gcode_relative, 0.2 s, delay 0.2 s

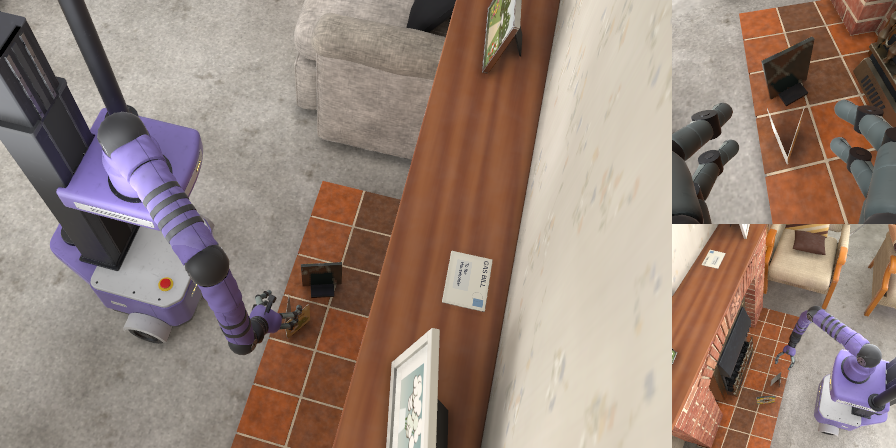R 446 -96 339, 15 73 -67, 98 -20 0, 85, tips 18 -50 147, 18 50 147, -18 50 147, -18 -50 147. Camera 799 -803 2273, -12 46 -88, 96 27 1

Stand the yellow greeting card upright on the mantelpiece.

G91 G1 X0.2 Y-0.1 Z-15.5 A0.0 B0.0 C0.0 S85.1
